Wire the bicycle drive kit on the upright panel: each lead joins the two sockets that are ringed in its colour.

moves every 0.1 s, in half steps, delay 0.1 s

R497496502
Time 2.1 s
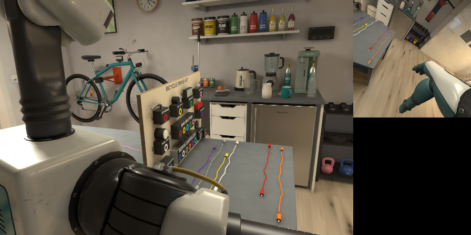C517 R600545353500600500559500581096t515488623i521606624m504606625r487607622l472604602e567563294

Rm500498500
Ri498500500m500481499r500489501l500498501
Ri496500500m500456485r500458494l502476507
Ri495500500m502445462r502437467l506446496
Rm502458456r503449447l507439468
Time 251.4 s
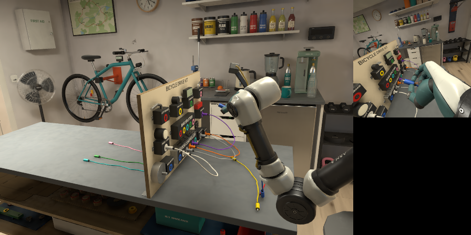C517 R537562461442563551555484582001t518534606i518556608m506545563r490543556l478542551e577609397

R471598552481498484500t501506497i501494497
R472598554481496484500t501507497i501493496
R474598553480496486500t501508496i501492495
R474598553481496488500t502510496i502491495
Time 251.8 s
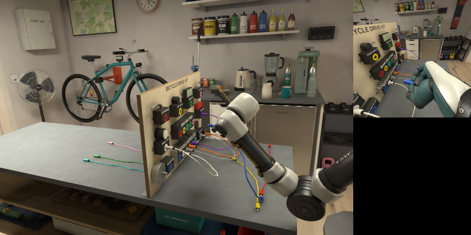C517 R531583471449576541552489585001t518534606i519556608m506545563r490543556l478542551e586611402

R475596555482496490500t501511495i502490494
R476596557485496490500
R475596555486496492500i502489494
R471592552487496494500
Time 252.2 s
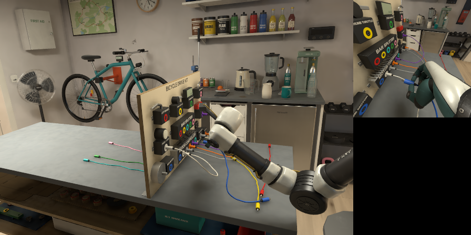C517 R526604483455584530549496587001t518535606i519556608m506545563r490543556l478542551e590609407

R459578545491496496500
R452562536
R447540525500500500500
R452522517
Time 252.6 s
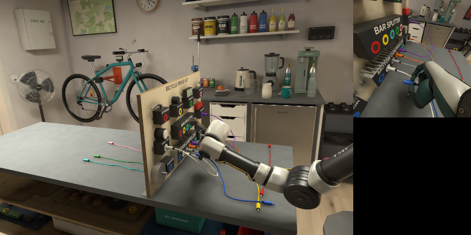C517 R519621492457588522547500588001t517535607i521556608m506545563r490543556l478542551e585606409

R458508511t503511494i500489493
R468504510
R483500506t502508496i499492495
Rt502505498i499495497
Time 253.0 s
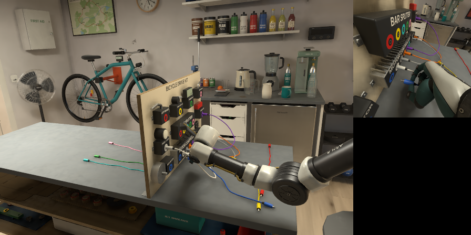C517 R510625496458588523548500588001t518535606i521556608m506545563r490543556l478542551e577602408

hold
hold
Rt501505497
hold
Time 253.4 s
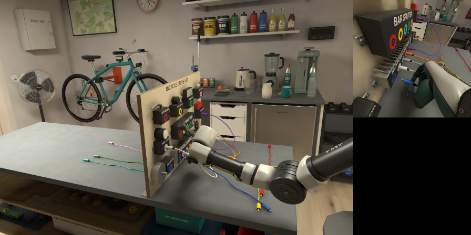C517 R510626496457588523548500588001t519534607i519556608m506545563r490543556l478542551e576602409

R499494498
hold
hold
hold
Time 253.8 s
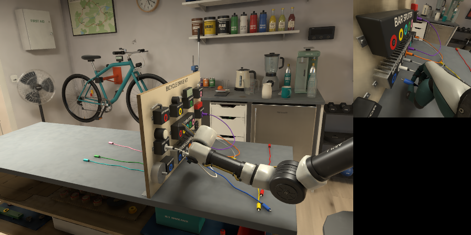C517 R509625496457587523547500588002t519534606i519556608m506545563r490543556l478542551e576602409

R493496500500496500500
R483498503500494500500
R480498505
R481498504
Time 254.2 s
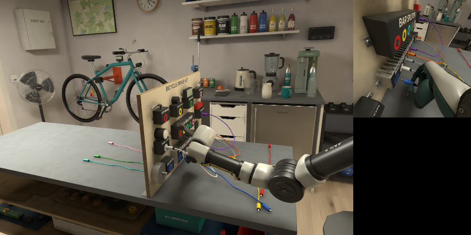C517 R507626497457588522545500589002t519534606i519556608m506545563r490543556l478542551e575601409

R486494504
R488494503
R490494503
R492496502
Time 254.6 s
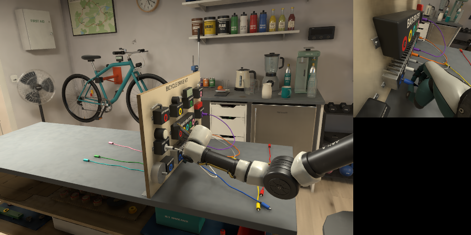C517 R504626498457588522545500589002t519534606i519556608m506545563r490543556l478542551e571598409

R493496500t500506497
Rt500507497i501494497
Rt501508496i502493496
Rt502509496i502492495
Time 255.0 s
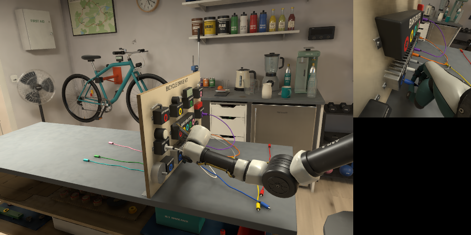C517 R504626499457588522545500589001t518534606i519556608m506545563r490543556l478542551e570597409

Rt502510496i502490495
R496494498t502512495i502488493
R488492500t502519489i503482487m500500501r500500501
R480490502t504523486i505479484
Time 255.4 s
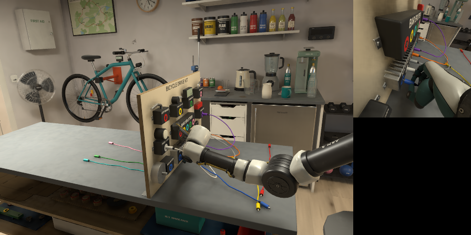C517 R503626499457588522545500589000t518535606i518556608m506545563r490543556l478542551e570597409

R476488503t504523485i505478483r500499500
R473488502m500500499r500500499
R475490501
hold
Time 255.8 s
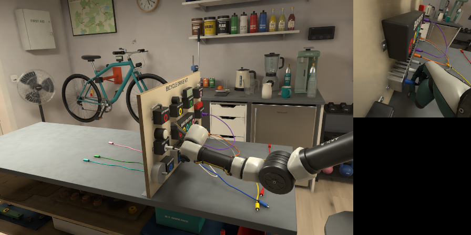C517 R502625499458588522546500589000t516536605i518557608m506545563r490543556l478542551e567594410

R488492500
R496492500
R497492499
hold
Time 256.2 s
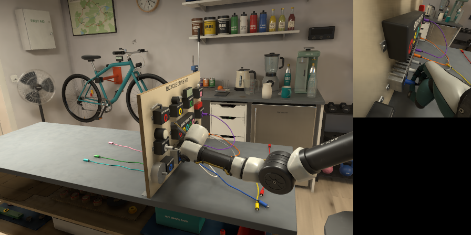C517 R502625499457588522546500589000t516536606i518557608m506545562r490543556l478542551e567594410

hold
R498492497t504518489i504481487
R500492496t501507496i501492496
Rt500499500i500501500
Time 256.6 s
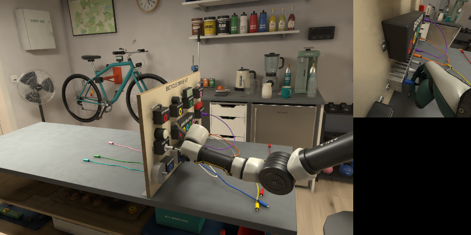C517 R502625499457588522545500589000t516536606i518557608m506545562r490543556l478542551e568595410

R500494496t500497500i500503500
R501494495t500495501i500505500
R502494496t500493500i499507499m500499505r500500503l500500502
R504490495t501496500i499506499m500499506r500499504l501498505
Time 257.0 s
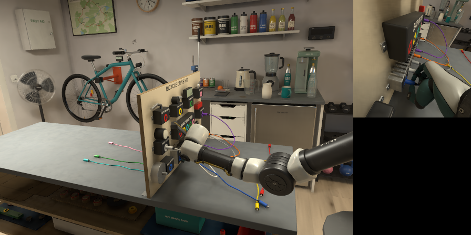C517 R502625499457588522545500589006t516532606i518561609m506545563r490543556l478542551e568595410

R507484496m500500506r500498507l501497505
R512476493m500500506l501498505
R519464489i500499500m500500505r500500503l500500503
R528448485500496500500m500499504r500500502l500500502
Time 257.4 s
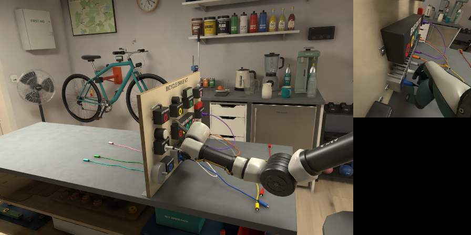C517 R503622499457587522545500589011t517529606i517566608m506544571r490541563l479539557e569596410

R536436483500492500500t501498500i500501500m500500502r500500502l500500502
R538446486497480499500i500501500
R533466489496468498500m500500501r500499501
R525482495496460498500r500499501
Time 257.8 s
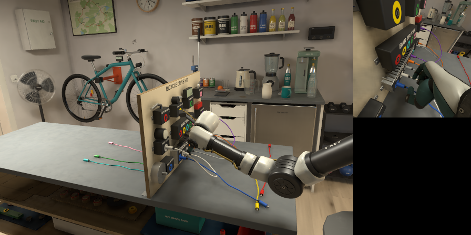C517 R510612496455588517537501593012t518528606i517566608m506544574r490541565l478539559e576599412

R519488496496460498500
R514492496496460498500
R514494496496460498500
R511496496497460499500
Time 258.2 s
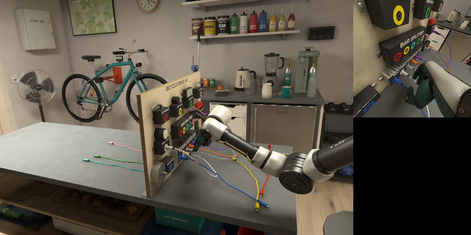C517 R513611495454589502510503599012t518528606i517566608m506543574r490540566l478539560e586600418

R513498495497460499500
R513500495497458499500
R514500492497460499500
R514500492499460498500
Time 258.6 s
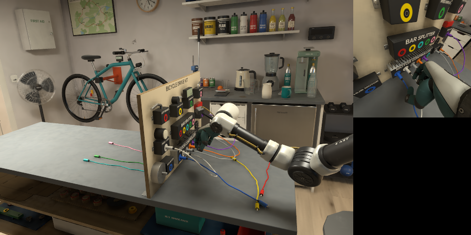C517 R516611494457589488482505598012t518528606i517566608m506543574r490540566l478539560e596598423

R515502491499460498500
R517502490498458501500
R519502489498460501500
R521502485498460501500
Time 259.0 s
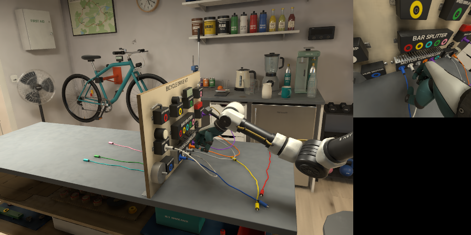C517 R519612492462589476456506590012t518528606i517566608m506543574r490540566l478539560e604595429

R521502485498460501500
R522504482498460501500
R524504481498460501500
R527504479499460503500
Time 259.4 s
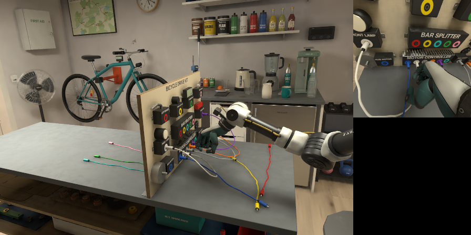C517 R523614489470589465433506574012t518528606i517566608m506543574r490540566l478539560e610590433

R530504480498460504500
R531506477499460505500
R532504476499460505500
R534504475500460504500
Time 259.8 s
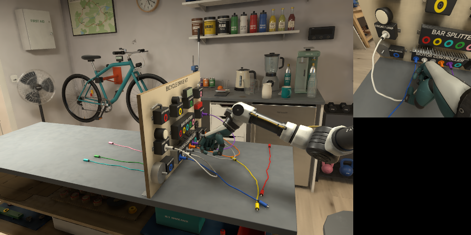C517 R529616485478588457416505553012t518528606i517566608m506543574r490540566l478539560e615586436

R534504475500462504500
R529504478499468505500
R524502481499474505500
R519500484500480504500
